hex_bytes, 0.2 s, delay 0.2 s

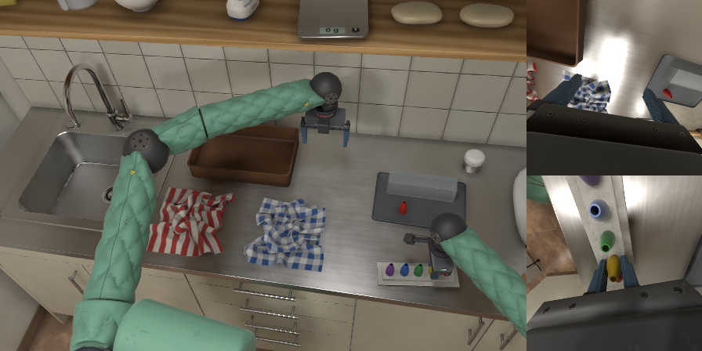R 355 1308 647, 0 100 -1, 7 1 100, 24. L 78 1133 1000, 0 100 0, 98 0 -20, 110. Base. Camera 1351, -8 79 61, 100 10 0

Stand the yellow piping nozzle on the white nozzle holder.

8027FA80D80B81280FA87800800800800800800000800800800
